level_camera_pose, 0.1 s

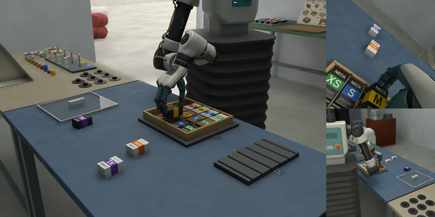R 24 415 1041, 0 100 0, -79 0 -62, 55, tips 15 11 124, 23 81 125, 6 81 125, -10 43 56, -22 42 51. Base. Camera 499, -1 38 93, 100 2 0
R506604510500600500421500438055t500500500i500500500m500500500r500500500l500500500 B500500500

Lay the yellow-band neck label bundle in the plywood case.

R506604510500600500421500438040t501515499i500492499m500492498
